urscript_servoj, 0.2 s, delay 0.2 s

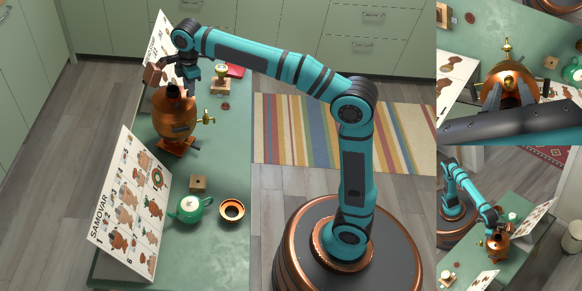R joints 18 12 77 0 92 -50, 740 -222 284, -1 0 -100, -54 84 0, 34. Base. Camera 550 828 1194, 5 -66 -75, -99 -11 4
servoj([0.3150, 0.2048, 1.3412, -0.0017, 1.5991, -0.8800])
rq_move(177)
set_base([0.000, 0.000, 0.0000])

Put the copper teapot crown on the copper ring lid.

servoj([0.2972, 0.0864, 1.4759, -0.0010, 1.5848, -0.8708])
